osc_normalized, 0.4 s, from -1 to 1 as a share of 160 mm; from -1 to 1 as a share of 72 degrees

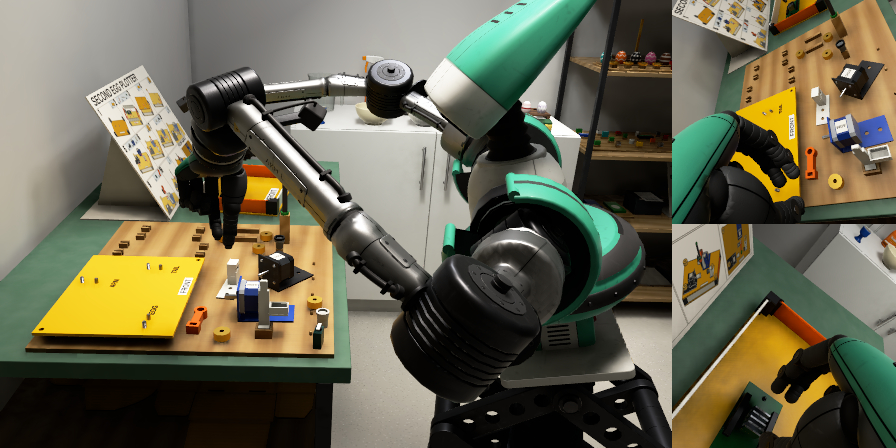R 682 -365 922, 3 1 -100, 17 -99 0, 34, tips 15 22 125, 24 71 126, 6 71 125, -10 40 66, -21 40 59. L 459 261 1051, 0 0 -100, -54 84 0, 14, tips 15 -33 124, 23 -61 125, 7 -62 125, -10 -40 66, -21 -39 60. Base. Camera 180 975 1378, 17 -91 -38, -98 -20 3

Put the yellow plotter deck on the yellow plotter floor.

[0.004, 0.000, 0.046, 0.001, -0.014, 0.104, 0.30, 0.000, 0.000, 0.000, 0.000, 0.000, 0.000, 0.000, 0.000, 0.000, 0.000, 0.000, 0.000, 0.000, 0.000, 0.000, 0.000, 0.000, 0.000, 0.000, 0.000, 0.000, 0.72, 0.000, 0.000, 0.000, 0.000, 0.000, 0.000, 0.000, 0.000, 0.000, 0.000, 0.000, 0.000, 0.000, 0.000, 0.000, 0.000, 0.000, 0.000]
